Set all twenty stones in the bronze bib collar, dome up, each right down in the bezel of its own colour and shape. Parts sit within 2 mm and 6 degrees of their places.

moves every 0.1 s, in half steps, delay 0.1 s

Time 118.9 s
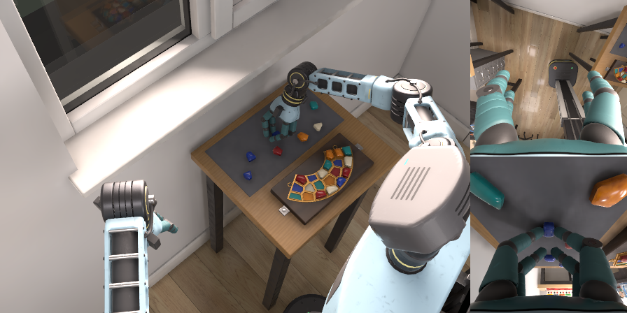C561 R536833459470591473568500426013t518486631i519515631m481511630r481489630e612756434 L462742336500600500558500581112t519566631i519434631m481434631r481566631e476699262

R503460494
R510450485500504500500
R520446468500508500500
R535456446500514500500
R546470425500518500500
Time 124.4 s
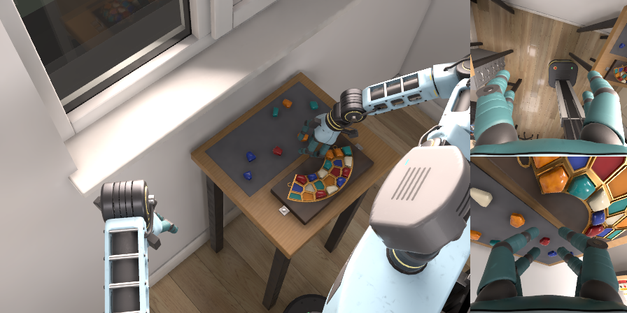C561 R559823447460591504488500401027t518478631i519522631m481522631r481478631e642728431 L462742336500600500558500581112t519566631i519434631m481434631r481566631e476699262

R529496673502630500500
R530496665502624500500
R528496649502614500500
R524500616502592500500
R518508583502568500500
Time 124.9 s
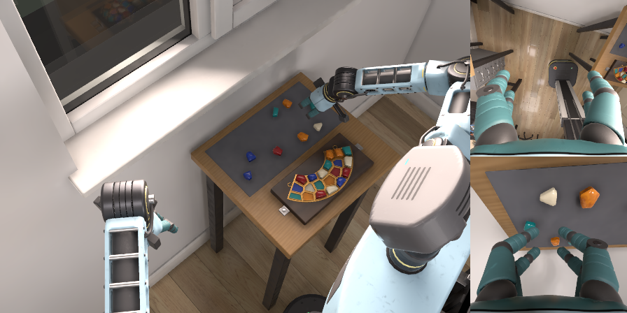C561 R566823483479592534414499449027t518478631i519522631m481522631r481478631e637737433 L462742336500600500558500581112t519566631i519434631m481434631r481566631e476699262

R512516548502542498500e469532506
R507526523502522498500
R503528508
R502526500
R500518498
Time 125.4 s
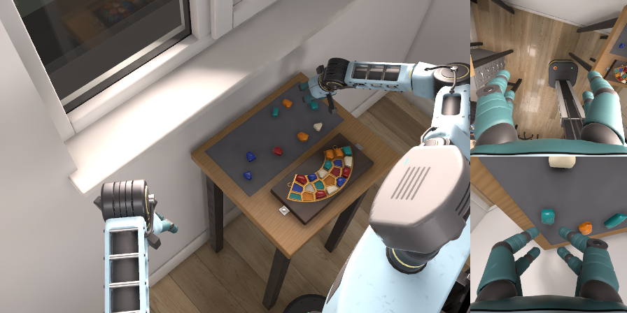C561 R568827492488591539404500471027t518478631i519522631m481522631r481478631e632743434 L462742336500600500558500581112t519566631i519434631m481434631r481566631e476699262

R500512496
hold
hold
hold
hold
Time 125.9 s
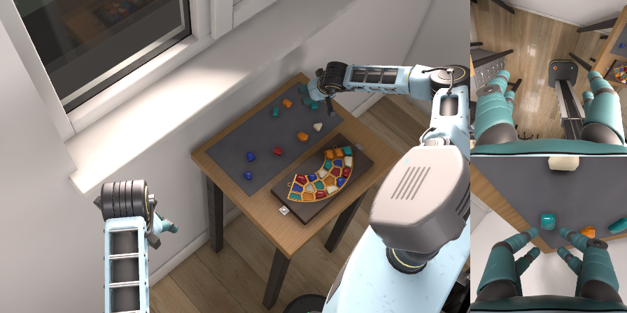C561 R568829492488591539404500471027t518478631i519522631m481522631r481478631e632743434 L462742336500600500558500581112t519566631i519434631m481434631r481566631e476699262

R500508498
R500520496
R500524496
R500522496t500501500i500499500m500499500r500501500
hold
R502506498t500506500i500495500m500495500r500505500
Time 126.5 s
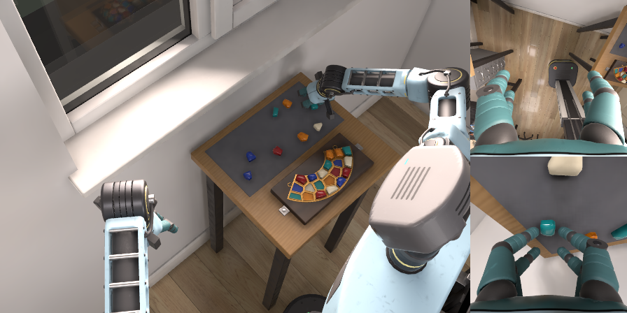C561 R568833492488591539404500471026t518479631i519522631m481522631r481478631e631746433 L462742336500600500558500581112t519566631i519434631m481434631r481566631e476699262

Ri500495500
Rt500506500i500495500m500495500r500505500
Rt500501500i500498500m500498500r500502500
Rt500504498i500495498m500497499r500503499
Rt500503498
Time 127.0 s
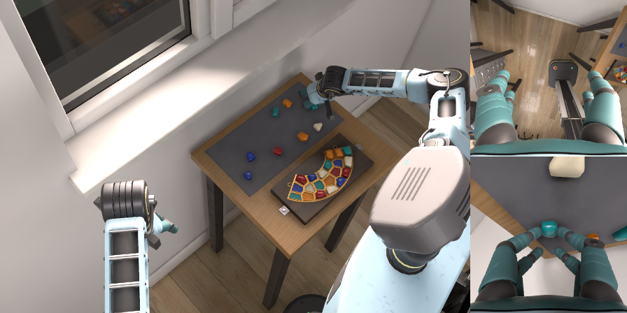C561 R568834492488591539404500471019t518483632i519519631m481517631r481483631e631746433 L462742336500600500558500581112t519566631i519434631m481434631r481566631e476699262

Rt500505499i500493498m500496499r500504499
R500496498
R500490498
R500476498
R500460496502498500500
